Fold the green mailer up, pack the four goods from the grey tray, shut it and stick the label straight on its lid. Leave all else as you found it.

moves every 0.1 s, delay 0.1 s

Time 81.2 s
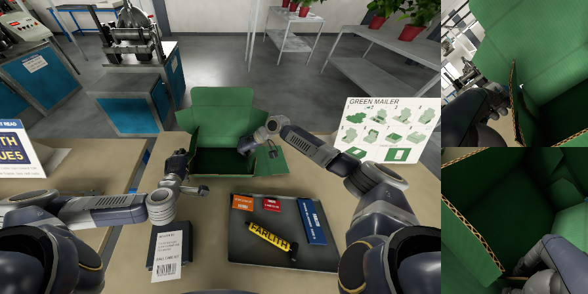C550 R534643359514597521401515500000t515536625i520548625m504548623r488550620l473548608e603587294 L470625329496589546513546412095t515507625i521395624m504399625r487399622l473403606e398597279 E500550

L505501510i501505501e522527499
L501501515i501505501e509517490
R504514499 L501500516499500500500e506515488
L502500514e506512490
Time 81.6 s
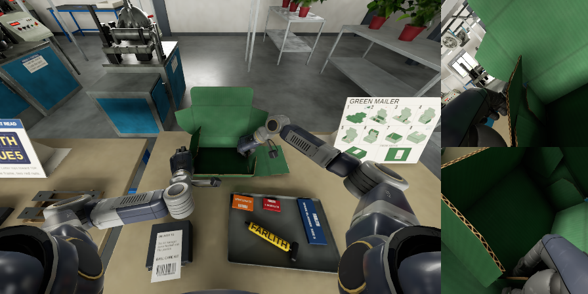C550 R534643359514597521401515500000t515536625i520548625m504548623r488550620l473548608e603587294 L471625334491589544518545412092t515507625i521400626m504399625r487399622l473403606e404606276 E500550

L502500513e504509493
L501500511501501500500e503507494
L501501509e502506494
L501501508501501500500t501499500i501500500e503505494
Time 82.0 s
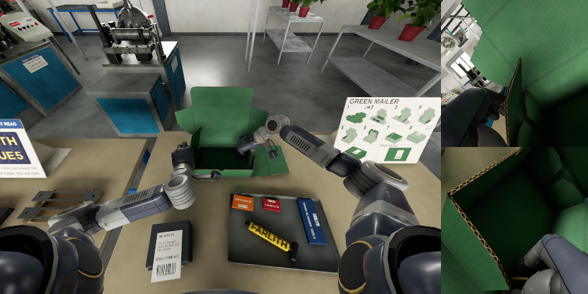C550 R534643359514597521401515500000t515536625i520548625m504548623r488550620l473548608e602587294 L471625339491589544517545412093t515508624i521401626m504399625r487399622l473403606e406610274 E500550

L502500508e503505495
L501500506t501498500i501499500e502504497
Lt501497500
hold
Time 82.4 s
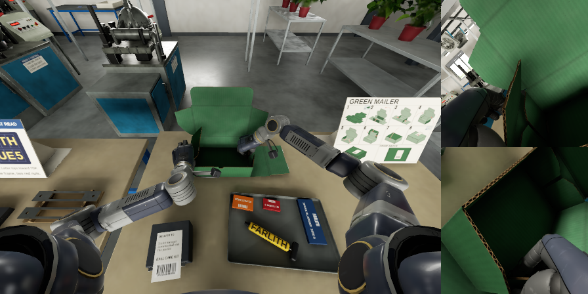C550 R534643359514597521401515500000t515536625i520548625m504548623r488550620l473548608e602587294 L471625341492589545516546413094t515509624i521400626m504399625r487399622l473403606e407611272 E500550

Lt501496501
L502500501501501500500t501498501i500498500m500499500r500498500l499495498
L504499501503506500500i500497500
L506499500506512501500m500498500r500498500
